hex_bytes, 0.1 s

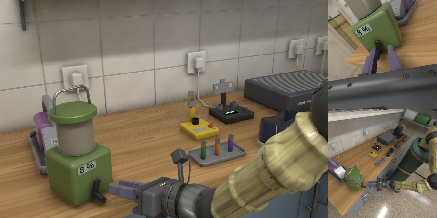R -101 415 622, -87 11 49, 50 26 83, 24. Camera 460, 0 36 93, 100 1 0

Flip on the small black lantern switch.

8037F38008007E77FCC7D
